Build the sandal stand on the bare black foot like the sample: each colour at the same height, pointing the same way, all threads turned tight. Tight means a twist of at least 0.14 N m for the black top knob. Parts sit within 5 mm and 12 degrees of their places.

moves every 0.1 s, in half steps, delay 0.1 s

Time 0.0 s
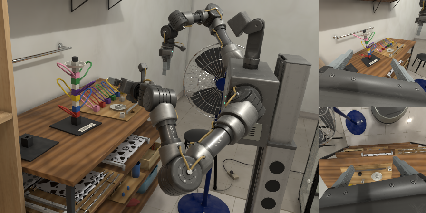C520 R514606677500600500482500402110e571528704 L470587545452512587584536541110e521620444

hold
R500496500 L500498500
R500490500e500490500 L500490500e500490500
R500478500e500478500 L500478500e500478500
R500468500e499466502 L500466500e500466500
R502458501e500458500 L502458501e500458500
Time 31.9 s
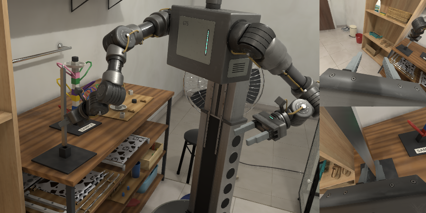C520 R409635548427559533541500591015e462550565 L570604478411533468466500594060e663592553

R502504501
R502510501e495520508
R502514501
R499512502
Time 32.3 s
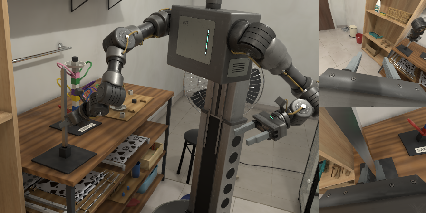C520 R409636548427559533542500591015e462552566 L570603478411533468466500594060e663592553

R500512500
R500510500
hold
hold
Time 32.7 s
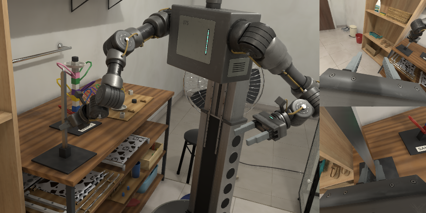C520 R409639548427559533541500591015e462555566 L570604478411533468466500594060e662591554

hold
R500512500
R500524500e505534508
R500532500e505548510
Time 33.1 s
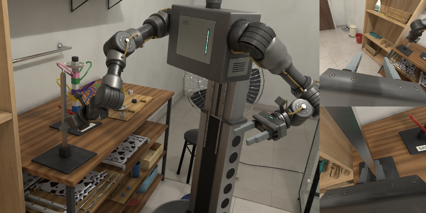C520 R409640548427560533541500591015e462556566 L570603479411533468466500594060e662591554

R499534502e508542510
R499530502e511536505
R500524500e513528506
R500514500
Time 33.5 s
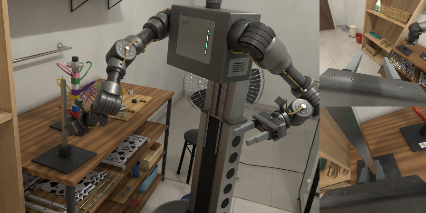C520 R409647548427560533542500591015e464564568 L570604478411533468466500594060e663591554

hold
hold
hold
R499504502500500500526
hold
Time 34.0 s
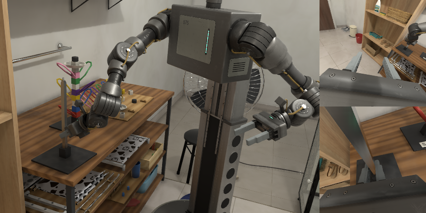C520 R409648548427559533542500591015e465566568 L570604479411533468466500594060e662591554

hold
R499504502
hold
hold
